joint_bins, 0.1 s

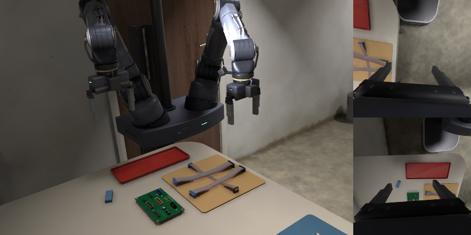R joints 31 -4 7 100 -18 76 -21, 326 -414 1018, 0 0 -100, 0 100 0, 110. L joints -37 46 -9 76 -12 69 35, 493 -24 932, 0 0 -100, 0 100 0, 110. Torso joints 446. Camera 1184 -763 1325, -78 52 -36, 58 81 -9

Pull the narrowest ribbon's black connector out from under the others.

122 139 133 124 124 125 141 162 128 128 128 128 128 128 128 255 128
